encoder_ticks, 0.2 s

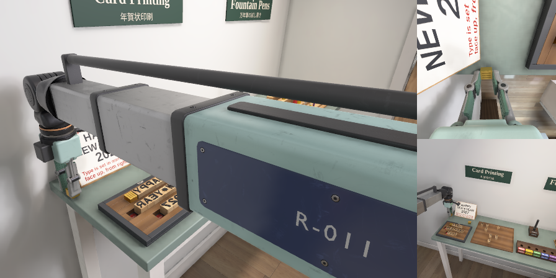R joints 49 84 142 142 0 -84 83, 533 -560 29, -1 0 -100, -74 67 0, 23. Torso joints 665. Base. Camera 294 6 434, -12 -89 -44, -99 11 5
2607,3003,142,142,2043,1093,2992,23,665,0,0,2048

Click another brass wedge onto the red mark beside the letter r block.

2607,3013,141,141,2043,1083,2991,0,665,0,0,2048
